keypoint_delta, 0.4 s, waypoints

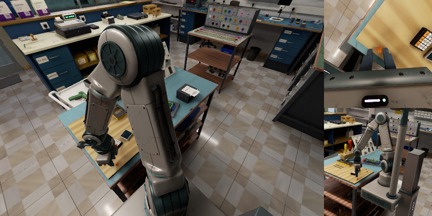R -236 635 286, 1 100 0, -8 1 100, 24. Base. Camera 704, 0 70 71, 100 0 0

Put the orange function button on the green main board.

R512526503498501502498500502 B500500500
